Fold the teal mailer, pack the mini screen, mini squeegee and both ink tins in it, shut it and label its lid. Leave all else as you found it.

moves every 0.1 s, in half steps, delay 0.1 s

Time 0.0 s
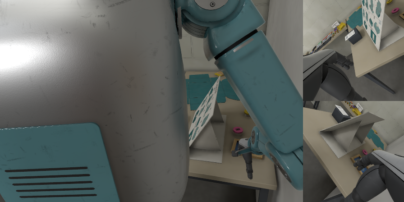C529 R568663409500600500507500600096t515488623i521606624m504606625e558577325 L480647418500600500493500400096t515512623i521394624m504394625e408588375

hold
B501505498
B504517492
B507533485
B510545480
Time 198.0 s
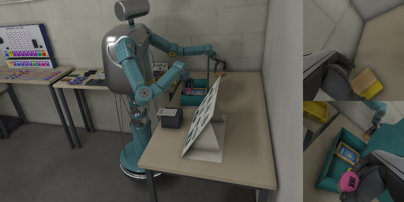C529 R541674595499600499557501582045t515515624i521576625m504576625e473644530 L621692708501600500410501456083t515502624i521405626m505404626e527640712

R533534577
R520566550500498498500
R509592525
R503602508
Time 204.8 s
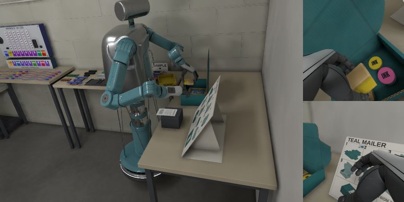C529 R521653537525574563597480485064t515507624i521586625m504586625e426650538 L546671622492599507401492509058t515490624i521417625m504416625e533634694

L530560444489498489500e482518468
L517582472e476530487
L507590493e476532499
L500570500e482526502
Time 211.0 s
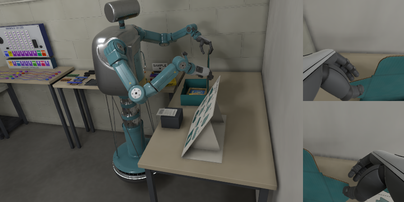C529 R564643570525572564592503461023t515528624i521566625m504567625e466643532 L584637661487575435401485503021t516471623i521436625m504434625e512624737

L521534522491506479500m500499500
L507512507
hold
hold
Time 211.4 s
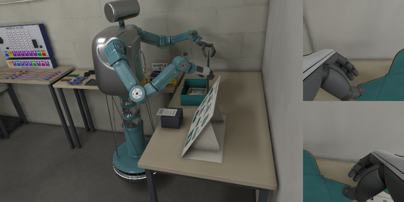C529 R565644571528572563591500459026t515526624i521567625m504567625e467644534 L590644666495572430400500507027t515474624i521432625m504433625e508629739

R505514509t500503500i500498500m500497500 L499512488t500497500i500502500m500503500
R510526519t500505500i500496500m500495500 L497524476t500494500i500504500m500505500
R513530523500500498500t500505500m500494500 L496530468i500504500m500505500
R510528519t500504500i500496500m500494500 L496528470500498500500t500495500i500504500m500505500
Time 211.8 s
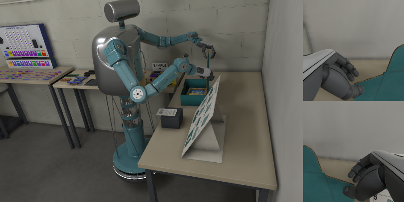C529 R567647574528572564591500459019t515530624i521564625m504564626e467645536 L589647663495572431400500507020t515470625i521435625m504436625e508630738

R506518513t500504500i500496500m500494500 L496516482t500495500i500504500m500505500
Rt500504500i500496500m500494500 Lt500495500i500504500m500505500
Rt500504500i500496500m500494499 L500500500t500495500i500505500m500505500
Rt500504500i500496500m500494499 Lt500495500i500505500m500505500
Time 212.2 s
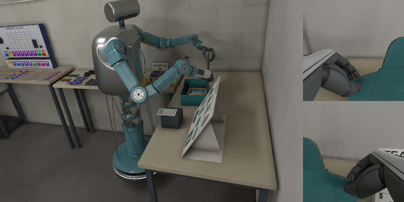C529 R568650576529572563591499459008t516534624i521560625m504556626e467647538 L589650660496572431400500507009t515464625i521440625m504442625e508632735

Rt499504500i500496500m500495500 Lt500495500i500505500m500505500
Ri500496500m501500500 Lt500499500i500505500m500505500
Rt500499500i500495500m500501500 Lt500500499i500505500m500500499
Ri500495500 Lt500494498i500502499m500503498
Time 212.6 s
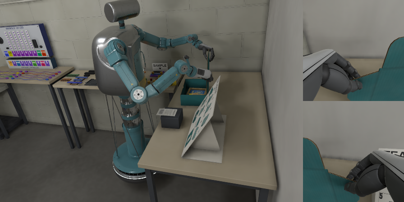C529 R568650576529572563591499459003t515537625i521555625m504554626e467647538 L589650660496572431400500507002t515463625i521446626m504446626e508632735

Rt500505499i500499499m500497499 Lt501485495i500505497m501505497
Rt501514496i499495497m500494498 Lt502478492i499509495m501507497
Rt502521492i499491495m501492496 Lt503478491i499511495m501509496
Rt502521492i499489495m501492496 Li499512495
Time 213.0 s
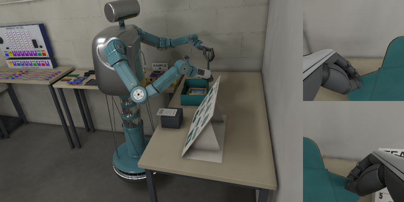C529 R568650576529572563591499459000t515539624i521552624m504553626e467647538 L589650660496572431400500507000t515459624i521447625m505445626e508632735

Rm501491495 Lt502480492
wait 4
R502498498
hold
hold
hold
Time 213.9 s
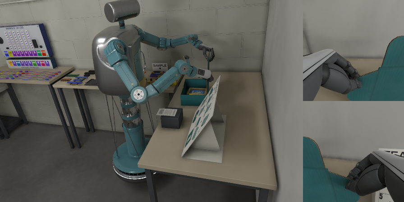C529 R568650576529572563591500459000t515540624i521552624m505553626e468647538 L589650660496572431400500507000t515459624i522447625m505446626e508632735

R494498503500516500500 L494500503500484502500
R488498503500532500500 L488500501500468502500
R485498506500538500500 L484500502500462500500
R487498506500540500500 L486500500500462500500
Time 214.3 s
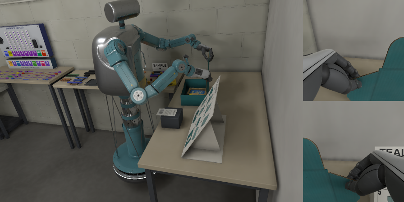C529 R567650576538572558584499446000t515540624i521552624m505554626e466649540 L588650660505572431400500492000t515459624i522448625m505445626e506634736

R489500507500540500500 L488500499500462500500t503479492i499511495m500510495
R487498510500538500500 L486500498500460500500
R482500516500538500500t504519492i499491496m500488494 L477500497500460500500
R479500523500538500500 L469500492500462500500
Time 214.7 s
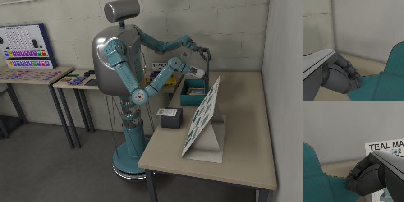C529 R565650577553572545565499424000t514540624i521551624m505555626e466655549 L585650660525572435407500464000t514459624i522448624m505444627e503639734

R476500533500534500500 L464502482500468500500t505480492i498510496m500513494
R477500543500528500500 L458502471500474500500
R482500554500518500500t507517494i498489496m499486493e514508547 L459500459498482502500e501520460
R487500560500508502500e519498528 L462504450498492502500t506482493i497514494m501512494e503514461
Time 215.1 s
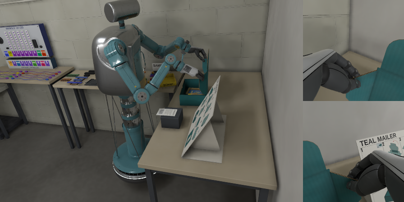C529 R560650583563571531545499411000t514542623i522554625m505554626e467659560 L578649658540572443418501443000t514458624i522445626m504445626e501646727

R488508556t505517493i499486494m500491495e515496510 L463510456
R481516547t503519492i500485493m501495497e501502506 L460516468t503480492i498515494m501506497
R468524536502496500500i500487494m501497498e476512503 L454524483500504500500
R459532531504494498500t498519492 L451534492496504500500
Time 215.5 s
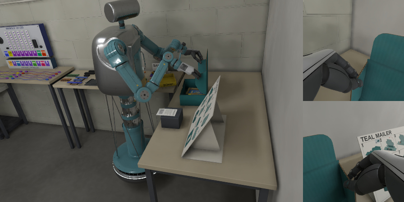C529 R556650591564571528541499409000t520540624i522557626m504550624e469659564 L571650652543571444420501440000t520459625i519443626m505447625e500649722

R459540527504494496500t496517493e440526505 L451540498492506499500t496481491
R458546523505494493500 L453548497492506497500
R462552523507492493500 L458554499490506497500t495481492i501517493
R468554520507492493500 L461556497490508497500
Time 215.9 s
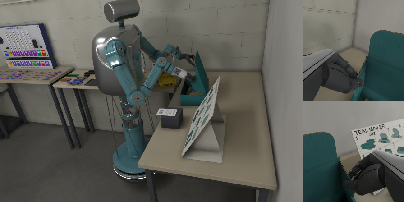C529 R547657594569566529540498409000t519540624i522559626m504552625e457664564 L562657654547567442421502439000t520459624i519442626m505446626e491653727

R470556520507494493500t496517493i498482493m501493497 L463556496490508497500
R470556520507494491500 L465556496490508497500t495480492e451508528
R476560517505492493500 L469560496490506497500e455506526
R482562514505492493500 L475562495490506497500
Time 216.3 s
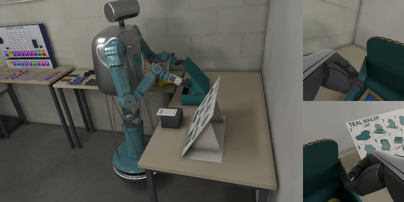C529 R540667596574560531540498408002t517539624i522559626m504554626e443666562 L555667656549561438421502439003t519461625i521440627m505446626e479656732

R484564514507492493500 L479564494490508497500
R486560514507492493500e466496486 L481560494490508497500
R491540511 L487540493
R497520508 L493520493
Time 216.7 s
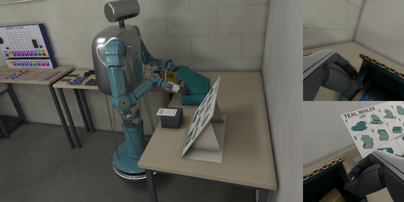C529 R537678597577554534541499409004t516537625i522559626m504554626e434666560 L552678656552554434421501439004t517462625i521440627m505446626e470658735

Lt497478491m500507497
hold
Lt497483494i500514495m500505498
Lt499494498i500505498m500502499
Lt500501500i500499500m500499500
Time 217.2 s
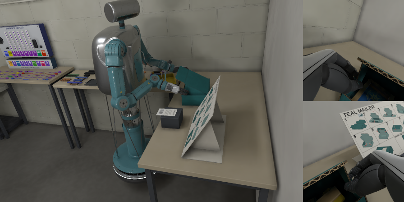C529 R537678597577553534541499409004t516537625i522559626m504554626e433666560 L551678656552554433421501439004t517462625i521440627m505446626e469658735

Lt500501500m500498500
Lt500502500i500498500m500497500
Rt500521492i498481492 Lt499502500i500498500m500497500
Ri498480492 Lt499506499i500496499m500494500
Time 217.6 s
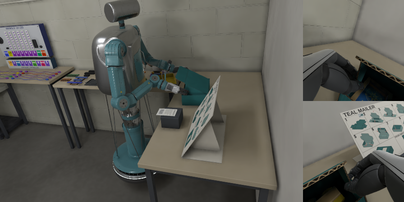C529 R537678597577553534541499409004t516537625i522559626m504554626e433666560 L551679656550554432420500440008t517464625i521437627m505445626e469658735

Lt499509499i500492498m500490499
Lt499513499i500487498m500486500
Lt499515500i500483498m500483500
Lt499517500i500480498m499479500
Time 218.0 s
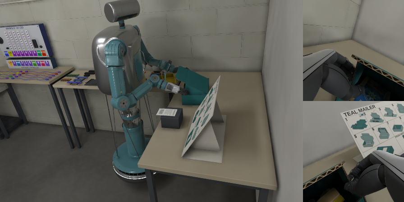C529 R537678598577553535542499409003t516537625i521557626m504553626e433666560 L551679656549554432419500441031t516475625i521425625m505433625e469658735

Lt499518500i500481499m499479500
Lt500518500i500486501m499473499
Lt500518499i500489501m499469496
Lt500517498i500490500m500479498
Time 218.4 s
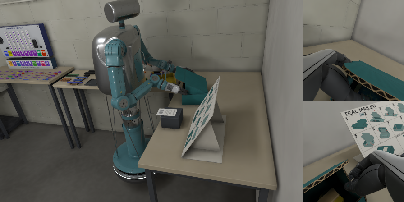C529 R537679598577554535542499409000t516538625i521554625m504552625e433666560 L551679655549554432419500442079t515497625i521402625m504404625e469658735

Lt500513498m500493501
Lt500509498m500503502
Lt500506498
Lm500503501
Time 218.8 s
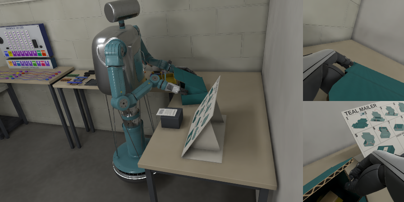C529 R537679598576554536543500410000t516538624i521554625m505552625e433666560 L551679655549554432419500442096t515513623i521394624m504392624e469658735

hold
Lt500499501
Lt500497501
hold
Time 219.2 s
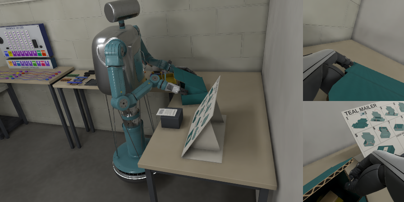C529 R537679598576554536543500410000t516538624i521554625m505552625e433666560 L551679655549554432419500442096t515515622i521394624m504394625e469658735

Lt500497501
Rt499520492i499485494m500495498
hold
hold
hold
Lt501500500
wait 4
Lt500499499
hold
Lt500499500
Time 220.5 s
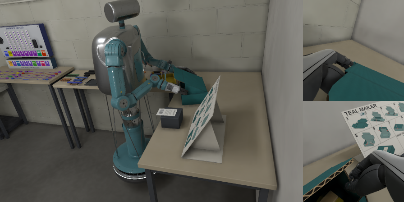C529 R537679598576554536543500410000t515538624i520554625m504552625e433666560 L551679655549554432419500442096t516511623i521394624m504394625e469658735

Lt500498501
Lt500497501
Lt500496501
Lt500498500
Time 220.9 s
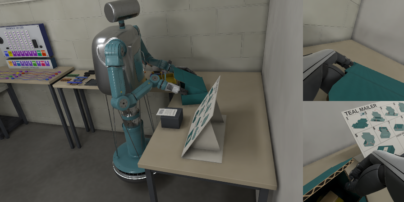C529 R537679598576554536543500410000t515538624i520554625m504552625e433666560 L551679655549554432419500442096t516509623i521394624m504394625e469658735

hold
hold
hold
hold
hold
Lt501499500
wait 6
L499496506
L488482536
L478466569t499503501e484456572
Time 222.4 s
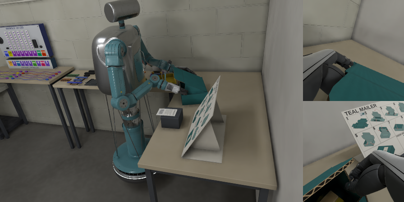C529 R537679598576554536543500410000t515538624i520554625m504552625e433666560 L551679656549554432419500442096t516506623i521394624m504394625e469658736

Rt498520492i500485493m500496498 L484460588502500498500t499504500e486436588
L502460584505502493500t499505499e493432579
L515450543514504484500e507460539
Ri498487494 L519438494519506476500e522496497
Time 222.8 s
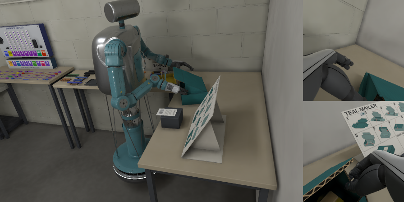C529 R537679598576554536543500410000t515538624i522554625m504551625e433666560 L548671672550554433419503442096t515513623i521394624m504394625e466646752

L520432461523504473500e531522470
L517434454525504473500e535526460
L512440450525506473500e537526457
L508448447525506475500e537526453
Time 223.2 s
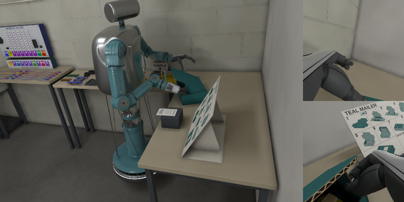C529 R537679598576554536543500410000t515539624i521553625m504551625e433666560 L552657668558555440419527448096t515512623i521394624m504394625e472648748

L503458441527506477500e534526448
L499464438527506477500e532522446
L494472436528508479500e532520448
L492478434530508480500e532516448
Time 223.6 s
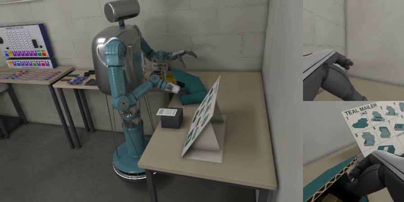C529 R537679598576554536543500410000t515539624i521553625m504551625e433666560 L553648656565555448424551459096t515512623i521394624m504394625e480653737

L488480433530510484500
L486482433531512486500
L484482435531514488500
L485484437531516492500e539494457
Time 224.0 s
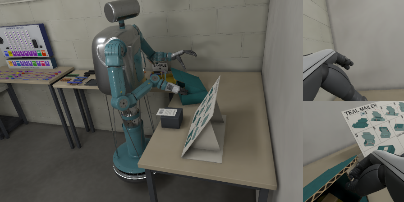C529 R537679598576554536543500410000t515539624i521553625m504551625e433666560 L551643642569558456430567478096t515512623i521394624m504394625e486656726

L485486441532518496500e544488463
L485486445532520500500e542484465
Rt500520492i499486494m500498499 L484486448529522503500e540482467
L482488452527524505500e541478471
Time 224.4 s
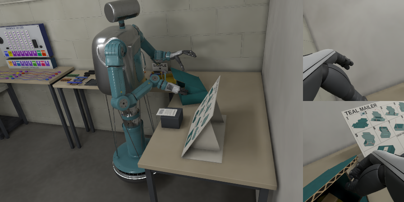C529 R537679598576554536543500410000t515539624i521553625m504551625e433666560 L548641631567564462431572500096t515512623i521394624m504394625e495654717

L485490455525524507500e541474475
L485490457525526509500
Ri497487494 L485492459523528509500
L484496464519528508500
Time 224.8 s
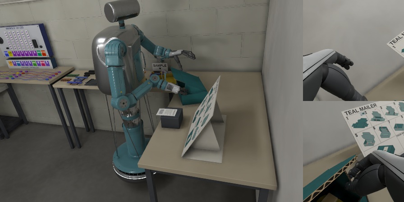C529 R537679598576554536543500410000t515539624i523553625m504551625e433666560 L544638620556575465431566530096t515512623i521394624m504394625e504649711

L487520473515522506500
L490542483509514505500
L495534493504506504500
hold
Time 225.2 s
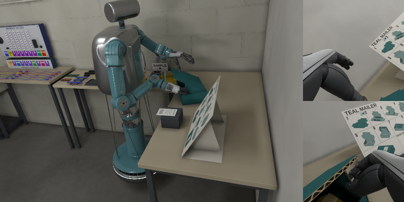C529 R537679598576554537543500410000t515539624i522554625m504551625e433666560 L541642614547581466434558548096t515512623i521394624m504394625e507646710

hold
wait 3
R502504498 B499499502
R504504496498502500500 B498497506
R505504495498504500500 B496494510
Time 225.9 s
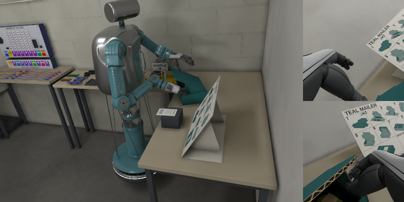C529 R537679598576554537543500410000t515539624i522554625m504551625e433666559 L540644614546582466434557548096t515512623i521394624m504394625e506646710

R507504493500506502500 B494492513
R507504491500506502500 B492491516
R507504489500506500500 B491490518
R509504491498508500500 B491489519
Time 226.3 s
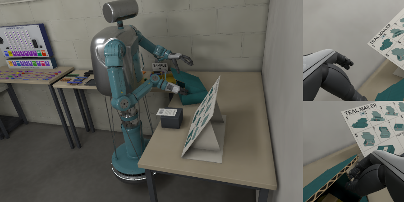C529 R537679598576554536543500410000t515539624i522554625m504551625e434666559 L538644615548582468432557546096t515512623i521394624m504394625e501646710

R509504491498508500500i498486494m500498500 B492489519
R509504489500506502500 B492489518
R509504491500506502500 B492490517
R507506491498506500500 B493492515
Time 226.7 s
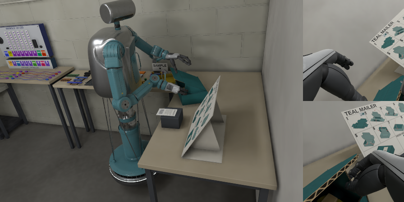C529 R537679598576554536543500410000t515539624i523554625m504551625e436667557 L535644617550582471430558542096t515512623i521394624m504394625e492646710

R505506493498504500500 B495494511
B497496507
B499498504
R502506500500500500500
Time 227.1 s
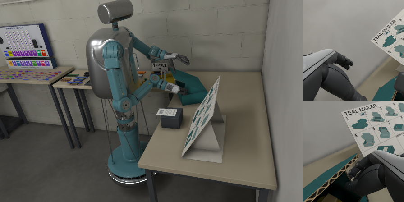C529 R537679598576554536543500410000t515539624i523554625m504551625e436667556 L533644618551582473428558539096t515512623i521394624m504394625e487646709

hold
hold
hold
R500500500500500500500
hold
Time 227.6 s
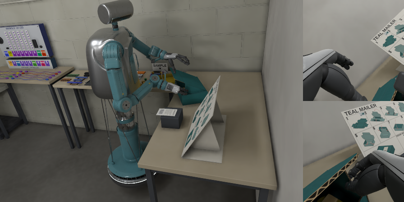C529 R537679598576553536543500410000t515539624i523553625m504551625e437667556 L533644618551582473428557539096t515512623i521394624m504394625e487646709

Rt500520492i496486493
hold
Rt500515494i498489495
Rt500505498i503497499m500499499
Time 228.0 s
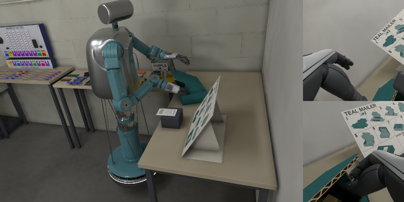C529 R537678598576553536543500410000t515539624i519553624m504552626e436667556 L533644618551582473428557539096t515512623i521394624m504394625e487646709

Rt500499500i503501501m500501500
Rt500499500i502502501
Rt500499500i501503500m500502500
Rt500498500i501503500m500503500
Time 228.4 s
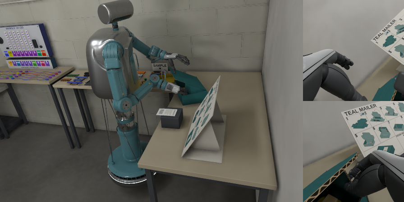C529 R537678598576553536543500410002t516537625i523555626m504552625e436667556 L533644618551582473428558539096t515512623i521394624m504394625e487646709

Rt500495500i501506500m500508500
Rt500490499i500511500m500517500
Rt500486500i499515500m500523500
Rt500487500i498513500m500515500
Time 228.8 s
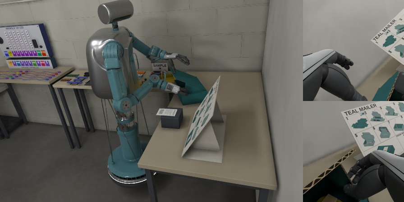C529 R537679598576554536543500410014t516532624i523561625m504561625e436667556 L533644618551582473428557539096t515512623i521394624m504394625e487646709

Rm500506500
hold
hold
hold
hold
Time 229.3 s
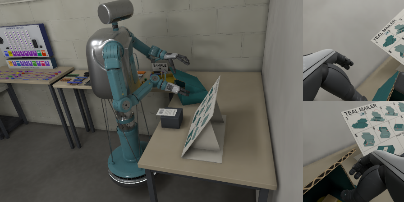C529 R537679598576553536543500410040t515519624i522574625m504575625e436667556 L533644618551582473428557539096t515512623i521394624m504394625e487646709

Lt501500499
Lt501501499
hold
Lt500500501
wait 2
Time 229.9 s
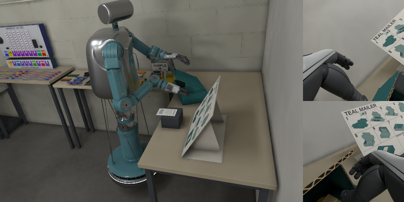C529 R537678598576553536543500410040t515519624i522574625m504575625e436667556 L533644618551582473428557539096t515512623i521394624m504394625e487646709

R474482471t500495500i500506500m500505500
R453464441t500489500i500511500m500511500 Lt500500499
R463464422496494502500t500484500i500516500m500515500e468472415
R487472421491486507500t500482500i500517500m501517500e493462404 Lt500500499
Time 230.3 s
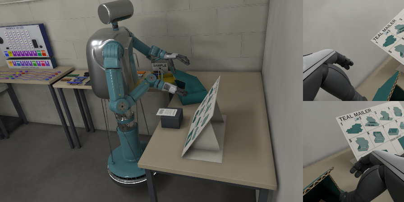C529 R531674590576554537544500410055t515512625i522582625m504582625e432666550 L533644618551582473428557539096t515512623i521394624m504394625e487646709

R504480445483480512500t500482500i500517500m501517500e514464418 Lt500500501
R511484477480476515500t500484498i499512499m500516500e531470442 L500504498500498500500
R516484496480474515500t500491498i500508498e543474457 L497512492500486502500
R516486502480472516500 L494526483500472502500
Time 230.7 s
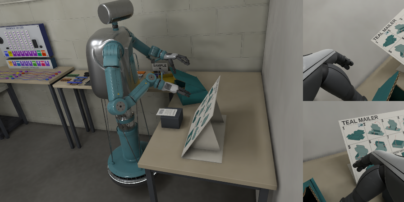C529 R531670581565565540557494418096t515490624i521602625m504604626e434659533 L533644618551582474427557538096t515511623i521394624m504394625e487647709

R516486502480472516500 L489536479500470502500
R516486502480472516500 L486544482502476504500
R517486504482470516500 L483548490503486506500t501501499
R519488506484470516500 L483552494501496506500
